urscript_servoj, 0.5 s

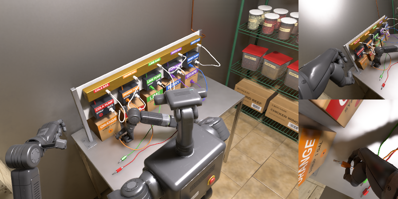R joints 51 17 -52 93 50 -87 155, 508 25 45, 25 82 -52, 2 -54 -84, 3, tips 17 33 106, 20 58 108, 6 45 62, -10 43 56, -22 42 51. L joints 68 81 -9 111 118 -81 12, 337 311 456, 21 -42 -88, -78 47 -41, 18, tips 17 -24 106, 17 -70 108, 6 -44 74, -10 -40 66, -21 -39 60. Torso joints 309. Base. Camera -333 405 1103, 61 -47 -64, -65 -76 -6
servoj([0.8820, 0.2987, -0.9095, 1.6308, 0.8803, -1.5251, 2.7104]) # right
rq_move(246) # right
set_thumb([0.017, 0.033, 0.106]) # right
set_index([0.020, 0.058, 0.108]) # right
set_middle([0.006, 0.045, 0.062]) # right
set_ring([-0.010, 0.043, 0.056]) # right
set_little([-0.022, 0.042, 0.051]) # right
servoj([1.1808, 1.4132, -0.1618, 1.9374, 2.0570, -1.4129, 0.2169]) # left
rq_move(207) # left
set_thumb([0.017, -0.024, 0.106]) # left
set_index([0.017, -0.070, 0.108]) # left
set_middle([0.006, -0.044, 0.074]) # left
set_ring([-0.010, -0.040, 0.066]) # left
set_little([-0.021, -0.039, 0.060]) # left
set_torso([0.309])
set_base([0.000, 0.000, 0.0000])

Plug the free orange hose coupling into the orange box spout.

servoj([0.8952, 0.2894, -0.9082, 1.5971, 0.8824, -1.5171, 2.6934]) # right
rq_move(255) # right
set_thumb([0.019, 0.039, 0.102]) # right
set_index([0.019, 0.051, 0.104]) # right
servoj([1.1822, 1.4124, -0.1621, 1.9367, 2.0569, -1.4137, 0.2175]) # left
set_thumb([0.017, -0.024, 0.107]) # left
set_index([0.016, -0.070, 0.108]) # left
set_base([0.000, 0.000, 0.0001])
